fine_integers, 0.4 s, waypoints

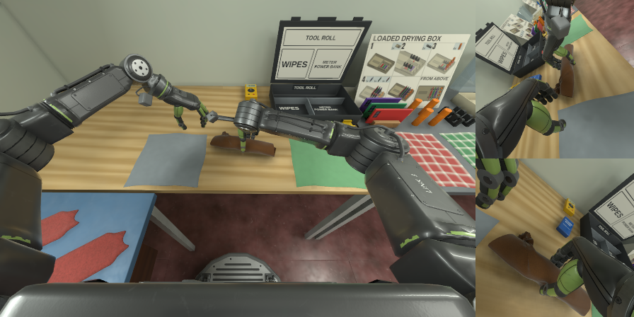R 549 -25 41, 1 -1 -100, 99 -13 1, 37, tips 16 0 124, 22 52 126, 4 51 126, -13 49 122, -28 73 109. L 559 160 106, 0 -1 -100, -26 97 -1, 49, tips 15 -15 125, 21 -79 126, 4 -79 125, -13 -80 121, -28 -82 109. Base. Head 0 52. Camera 99 1 505, 61 0 -79, 0 -100 0
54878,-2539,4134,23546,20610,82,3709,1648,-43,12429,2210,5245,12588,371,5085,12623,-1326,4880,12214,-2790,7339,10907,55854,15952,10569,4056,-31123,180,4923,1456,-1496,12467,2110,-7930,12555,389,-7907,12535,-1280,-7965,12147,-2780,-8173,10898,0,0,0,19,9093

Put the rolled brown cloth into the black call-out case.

55178,-2843,7530,23449,20693,136,2284,1623,2331,12417,2043,4207,12193,402,4480,12299,-1278,4685,12125,-2697,7193,10908,55840,16014,10597,4057,-31126,164,4911,1475,-1540,12466,2106,-7951,12556,393,-7940,12531,-1277,-7985,12150,-2779,-8179,10895,-19,-4,0,23,9092
